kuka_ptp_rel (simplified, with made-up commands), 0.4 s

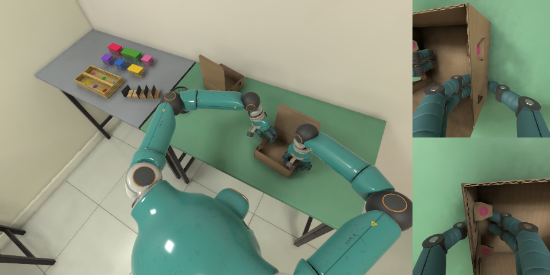R joints 98 42 -89 90 -85 78 160, 482 -85 919, 1 -5 -100, 5 100 -5, 24, tips 0 -21 146, 12 20 146, -12 20 146. L joints 84 51 -72 91 -85 66 142, 521 74 937, 9 -35 -93, 8 94 -34, 25, tips 0 21 145, 12 -20 147, -12 -21 147. Torso joints 481. Base. Camera 9 -126 1811, 35 41 -84, 62 -77 -13

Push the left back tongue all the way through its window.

R: GRIP(30.1)
R: SET_index({index_x 0.0, index_y 1.2, index_z -0.2})
L: PTP_REL {A1 1.40, A2 2.65, A3 1.40, A4 4.18, A5 4.80, A6 4.54, A7 2.60}
L: GRIP(22.6)
L: SET_middle({middle_x 0.0, middle_y -0.4, middle_z -0.2})
